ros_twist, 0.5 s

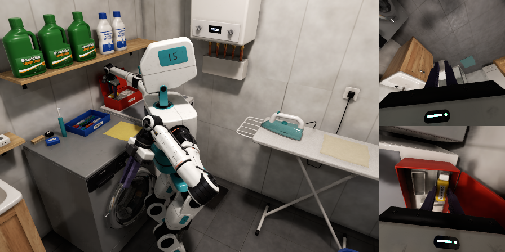R 232 -894 102, -5 -36 -93, 62 -74 25, 35. L 324 333 245, 49 13 -86, -26 97 0, 18. Base. Camera 383 1097 939, -33 -80 -51, -93 37 3

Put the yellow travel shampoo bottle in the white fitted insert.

right_twist: {linear: {x: -0.001, y: -0.001, z: -0.026}, angular: {x: -0.01, y: -0.01, z: -0.01}}
right_gripper: {position: 0.000}
left_twist: {linear: {x: 0.000, y: 0.000, z: 0.000}, angular: {x: 0.00, y: 0.00, z: 0.00}}
left_gripper: {position: 0.018}
cmd_vel: {linear: {x: 0.000, y: 0.000}, angular: {z: 0.000}}
